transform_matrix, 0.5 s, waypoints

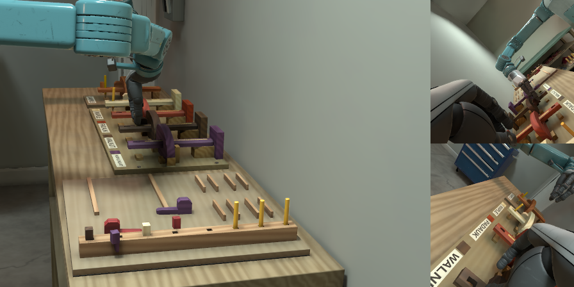R 476 -2 66, 1 4 -100, 2 100 4, 14, tips 15 26 125, 15 68 125, 6 43 74. L 522 289 164, 4 -53 -85, -6 85 -53, 5, tips 15 -37 124, 21 -56 125, 4 -57 125. Base. Camera 220 -1396 424, 30 91 -28, 95 -30 4
right matrix: -1.000 0.016 0.006 0.476 0.017 0.999 0.038 -0.002 -0.005 0.038 -0.999 0.066; gripper: 0.014; thumb: 0.015 0.026 0.125; index: 0.015 0.068 0.125; middle: 0.006 0.043 0.074
left matrix: -0.997 -0.060 0.042 0.522 -0.074 0.847 -0.527 0.289 -0.004 -0.529 -0.849 0.164; gripper: 0.005; thumb: 0.015 -0.037 0.124; index: 0.021 -0.056 0.125; middle: 0.004 -0.057 0.125
base: 0.000 0.000 0.000

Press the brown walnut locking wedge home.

right matrix: -1.000 0.012 -0.001 0.468 0.012 0.999 0.037 0.021 0.001 0.037 -0.999 0.054; middle: 0.006 0.044 0.074
left matrix: -0.997 -0.061 0.042 0.522 -0.074 0.847 -0.527 0.289 -0.003 -0.529 -0.849 0.164; thumb: 0.015 -0.036 0.124
